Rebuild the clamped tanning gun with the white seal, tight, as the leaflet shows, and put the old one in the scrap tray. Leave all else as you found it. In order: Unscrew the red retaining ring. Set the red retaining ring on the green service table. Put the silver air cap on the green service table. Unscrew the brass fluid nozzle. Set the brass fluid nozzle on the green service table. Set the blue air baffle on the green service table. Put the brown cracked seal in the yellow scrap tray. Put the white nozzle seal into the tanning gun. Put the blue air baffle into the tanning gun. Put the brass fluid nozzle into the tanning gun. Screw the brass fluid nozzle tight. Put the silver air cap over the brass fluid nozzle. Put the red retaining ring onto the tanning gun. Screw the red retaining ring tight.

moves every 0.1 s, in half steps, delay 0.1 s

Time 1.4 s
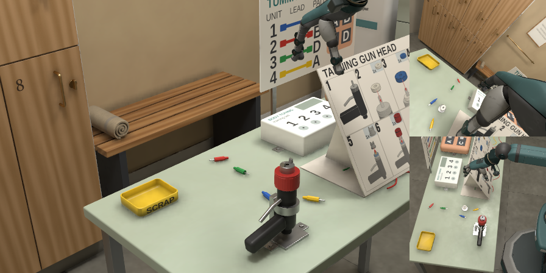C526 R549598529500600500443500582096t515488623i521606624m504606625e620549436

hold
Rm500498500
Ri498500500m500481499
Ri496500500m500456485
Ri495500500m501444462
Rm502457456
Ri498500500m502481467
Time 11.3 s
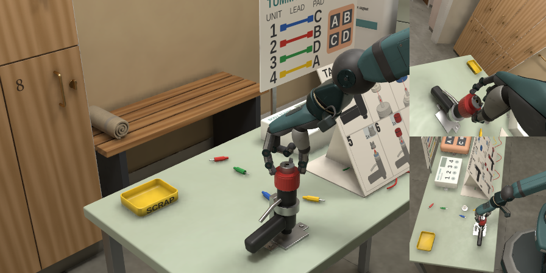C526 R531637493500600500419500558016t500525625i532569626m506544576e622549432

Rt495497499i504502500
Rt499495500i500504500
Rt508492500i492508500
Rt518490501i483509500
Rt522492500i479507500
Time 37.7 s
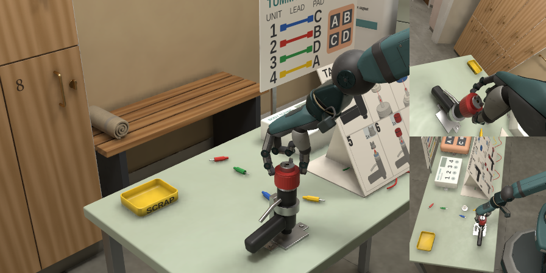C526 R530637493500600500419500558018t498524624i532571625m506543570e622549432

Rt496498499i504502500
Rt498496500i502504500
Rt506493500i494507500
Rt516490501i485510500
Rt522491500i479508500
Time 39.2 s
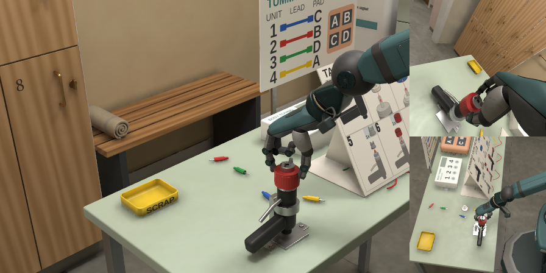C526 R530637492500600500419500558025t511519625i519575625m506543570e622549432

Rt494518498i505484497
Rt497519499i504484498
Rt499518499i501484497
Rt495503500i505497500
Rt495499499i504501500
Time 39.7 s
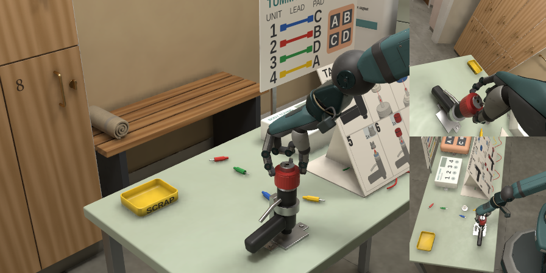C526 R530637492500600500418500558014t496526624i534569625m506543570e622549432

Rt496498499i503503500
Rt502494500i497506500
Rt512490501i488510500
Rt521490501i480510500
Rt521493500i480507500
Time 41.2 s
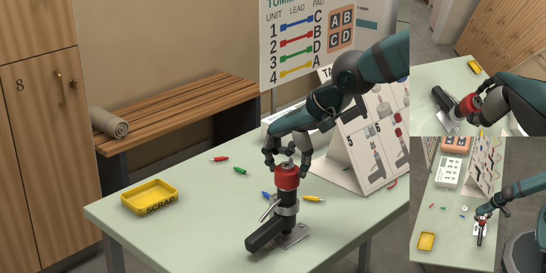C526 R530637492500600500419500558024t509520624i521575625m506543570e622549432

Rt496519499i504484497
Rt498518499i501484497
Rt495504500i504496500
Rt495501499i504500500
Rt496498499i504503500
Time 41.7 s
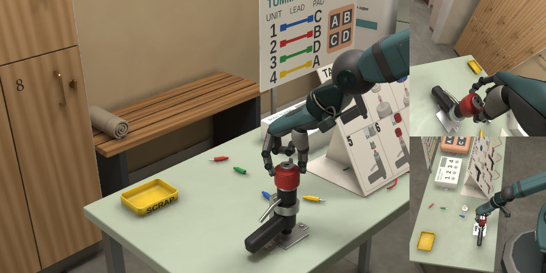C526 R530637492500600500418500558014t496527625i534569625m506543570e622549432

Rt499496500i500504500
Rt508491501i493508500
Rt517490501i483510500
Rt522491500i479508500
Rt517497499i483502500
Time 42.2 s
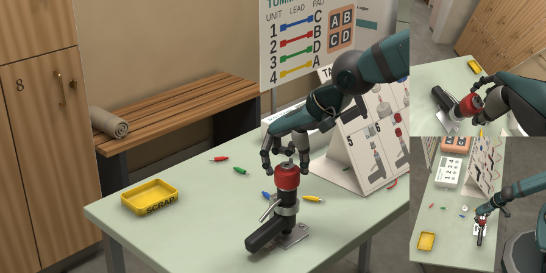C526 R530637493500600500418500558025t500520625i530577625m506543570e622549432

Rt510504498i492494499
Rt503512498i498487498
Rt501515498i501485498
Rt497514498i502487498
Rt497513498i504487498
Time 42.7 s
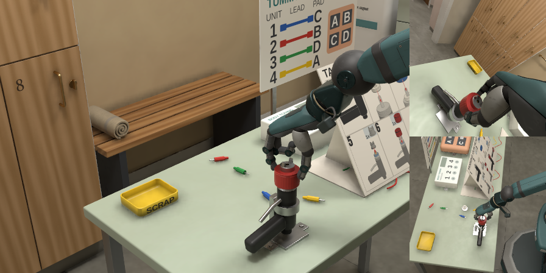C526 R530637493500600500418500558026t516519624i514576625m506543570e622549432

Rt495514498i506487498
Rt494515498i507486498
Rt493517498i508485497
Rt494518498i507484497
Rt495519499i505483497
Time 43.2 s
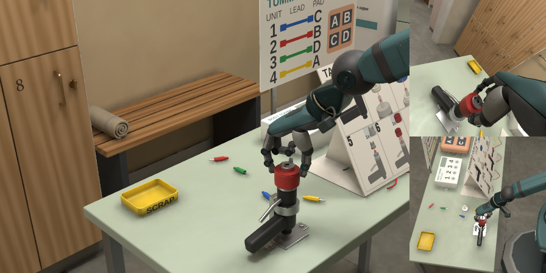C526 R530637492500600500419500558023t505521624i525575625m506543570e622549432

Rt497519500i502483498
Ri500484498
Rt495503500i504498500
Rt496499499i504502500
Rt497497500i502504500
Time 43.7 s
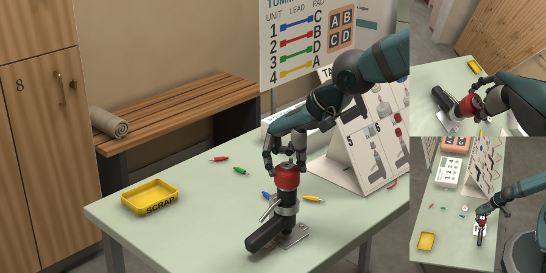C526 R530637492500600500418500558014t494527624i536568625m506543570e622549432

Rt504493500i496507500
Rt514490501i487510500
Rt521490501i479509500
Rt520494500i481504500
Rt512501499i488497499
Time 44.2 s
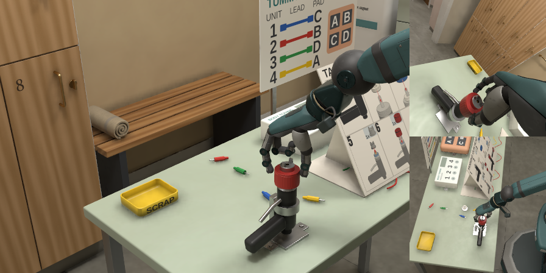C526 R530637493500600500418500558030t508517625i521580626m506543570e622549432

Rt505509498i496490499
Rt502514497i501486498
Rt498513498i502486498
Rt497513498i503487498
Rt496513498i505487498
Rt494514498i506487498
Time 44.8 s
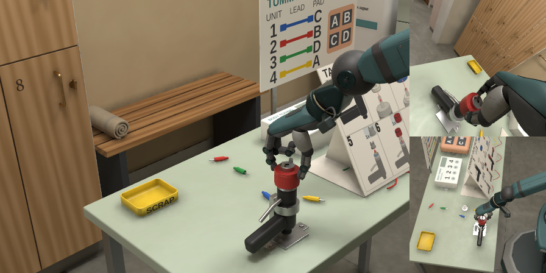C526 R530637492500600500418500558025t515519624i514576625m506543570e622549432

Rt493516498i507486497
Rt493517498i507485497
Rt494518498i507484497
Rt496519499i505483498
Rt498519500i501483498
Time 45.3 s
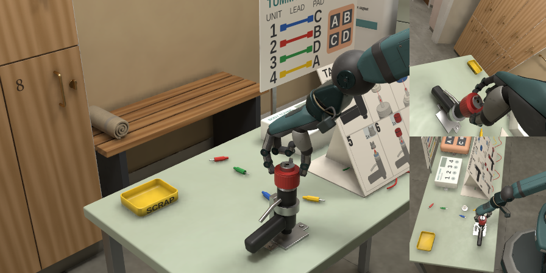C526 R530637492500600500419500558021t502522624i528573625m506543570e622549432

Rt495505500i504496500
Rt496501499i504500500
Rt496499499i503502500
Rt501495500i499505500
Rt510491501i490509500
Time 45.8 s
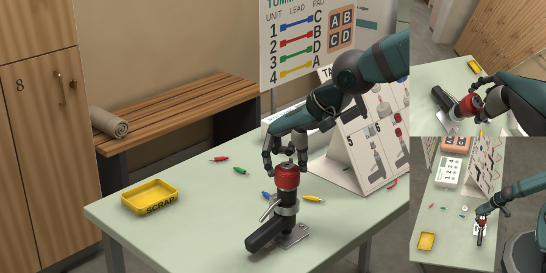C526 R530637493500600500419500558015t492526624i537569625m506543570e622549432

Rt519490501i481510500
Rt522492500i479507500
Rt515498499i485501499
Rt508506499i494493499
Rt503513498i500486498
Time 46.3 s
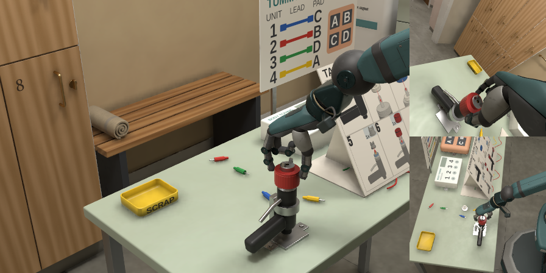C526 R530637493500600500418500558031t514516625i515580625m506543570e622549432

Rt501514498i501486498
Rt497513498i502487498
Rt496513498i504488498
Rt494513498i506487498
Rt493515498i507487498
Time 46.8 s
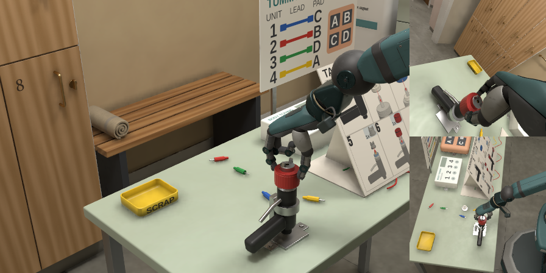C526 R530637492500600500418500558025t515519624i515576625m506543570e622549432

Rt493516498i508486497
Rt493518498i507484497
Rt495518499i505484498
Rt497518500i502484498
Rt500517500i499485498
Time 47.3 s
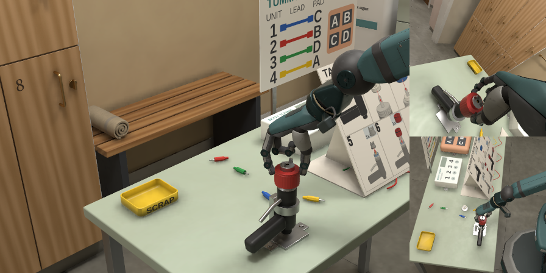C526 R530637492500600500419500558018t500524624i530571625m506543570e622549432

Rt495502499i504499500
Rt496498499i504502500
Rt498496500i502504500
Rt506492501i495508500
Rt516490501i485510500
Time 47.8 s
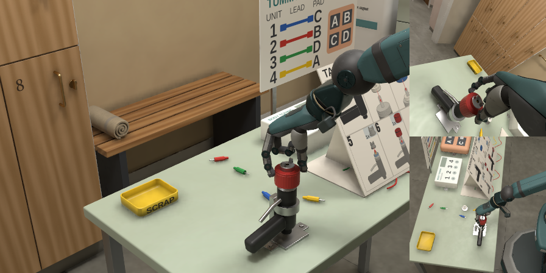C526 R530637493500600500419500558016t492526624i537570625m506543570e622549432

Rt522491500i479509500
Rt518495499i482504499
Rt511502499i490496499
Rt504511499i497488499
Rt502515498i501485499
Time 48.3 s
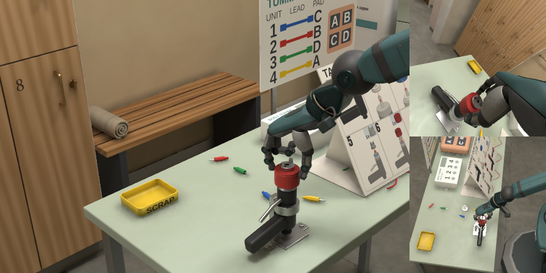C526 R530637493500600500418500558030t515516624i514579625m506543570e622549432

Rt497513498
Rt496513498i503487498
Rt495514498i505487498
Rt494515498i507487498
Rt493516498i508486497
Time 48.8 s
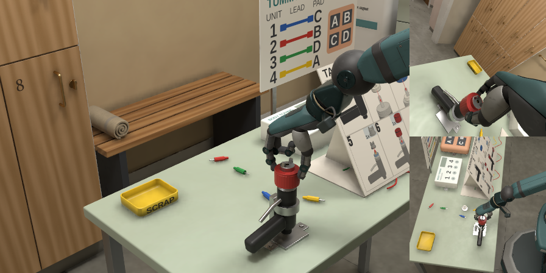C526 R530637492500600500418500558025t513519625i516576625m506543570e622549432

Rt493517498i507485497
Rt494518498i506484497
Rt497519499i504484497
Rt499518499i501484497
Rt495503500i504497500
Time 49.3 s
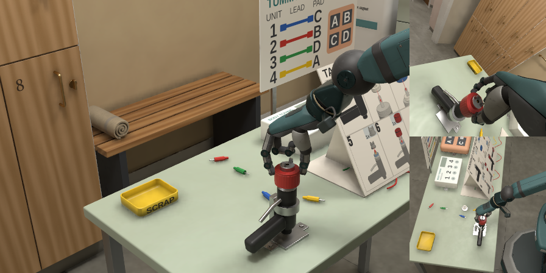C526 R530637492500600500419500558018t500524624i530571625m506543570e622549432

Rt496499499i504501500
Rt497498499i503503500
Rt503494500i498506500
Rt512490501i489509500
Rt520490501i480510500
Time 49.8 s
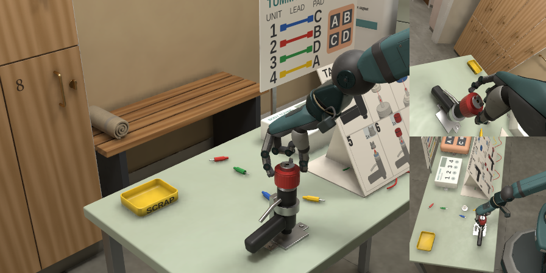C526 R530637493500600500419500558017t492525623i537571625m506543570e622549432

Rt521493500i479507500
Rt514500500i487499500
Rt507508499i495491499
Rt502514498i500485498
Rt498514498i502486498
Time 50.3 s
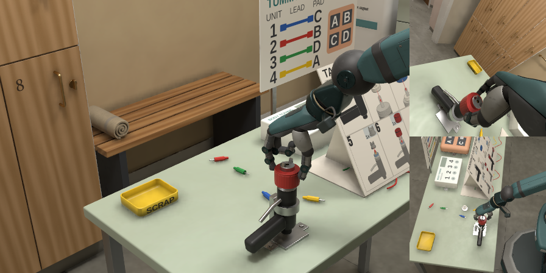C526 R530637493500600500418500558028t516517625i514578625m506543570e622549432

Rt497513498
Rt496513498i504487498
Rt494514498i506487498
Rt493515498i508486498
Rt493517498i508485497
